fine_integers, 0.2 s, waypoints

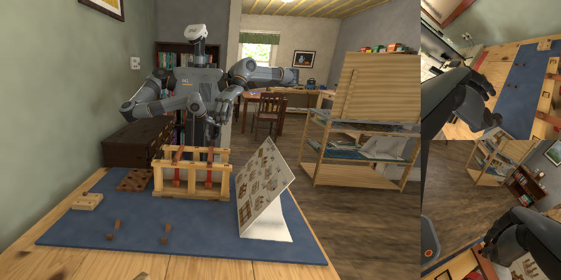R 307 109 957, -1 2 -100, -53 85 2, 8, tips 16 32 123, 24 56 125, 6 58 125, -13 50 121. L 540 160 1124, 1 0 -100, -81 59 -1, 36, tips 17 -21 124, 26 -73 125, 6 -73 125, -15 -73 121. Base. Camera 1332 159 1322, -94 -5 -34, -7 100 5
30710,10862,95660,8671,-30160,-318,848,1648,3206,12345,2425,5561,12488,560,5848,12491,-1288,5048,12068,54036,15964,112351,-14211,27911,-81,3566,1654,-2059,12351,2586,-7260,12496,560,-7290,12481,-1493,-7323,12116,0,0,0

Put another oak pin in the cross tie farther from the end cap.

30752,10884,94900,8698,-30266,-411,0,1852,4897,11830,2323,4739,12182,560,5044,12106,-1257,5103,12063,54023,15947,112352,-14209,27909,-77,3587,1702,-1990,12353,2547,-7257,12497,560,-7296,12477,-1508,-7283,12111,5,-1,3
